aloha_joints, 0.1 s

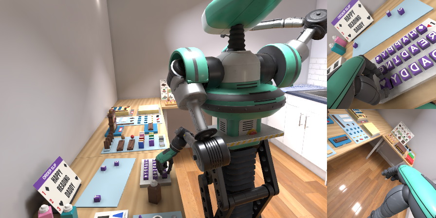R joints -3 125 28 121 105 -62 48, 413 -241 526, 0 0 -100, 100 0 0, 96, tips 15 -12 123, 21 106 124, 4 106 125, -13 107 122, -28 104 102. L joints -46 -1 -11 129 -46 -83 90, 177 259 48, 0 0 -100, -21 -98 0, 10, tips 15 -29 124, 16 -63 125, 7 -44 63, -10 -42 56, -22 -41 51. Torso joints 455. Base. Camera -696 509 606, 93 -28 -25, -30 -95 -5
[-0.799, -0.014, -0.195, 2.257, -0.797, -1.447, 1.576, 0.10, 0.015, -0.029, 0.124, 0.016, -0.063, 0.125, 0.007, -0.044, 0.063, -0.010, -0.042, 0.056, -0.022, -0.041, 0.051, -0.057, 2.173, 0.485, 2.118, 1.828, -1.090, 0.829, 1.00, 0.015, -0.012, 0.123, 0.021, 0.106, 0.124, 0.004, 0.106, 0.125, -0.013, 0.107, 0.122, -0.028, 0.104, 0.102, 0.455, 0.000, 0.000, 0.000]

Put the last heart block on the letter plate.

[-0.785, 0.018, -0.202, 2.235, -0.778, -1.461, 1.613, 0.00, 0.016, -0.039, 0.122, 0.017, -0.052, 0.122, 0.007, -0.044, 0.063, -0.011, -0.042, 0.056, -0.021, -0.041, 0.051, -0.056, 2.174, 0.487, 2.116, 1.831, -1.092, 0.828, 1.00, 0.015, -0.012, 0.123, 0.021, 0.106, 0.124, 0.004, 0.106, 0.125, -0.013, 0.107, 0.122, -0.028, 0.104, 0.102, 0.454, 0.000, 0.000, 0.000]
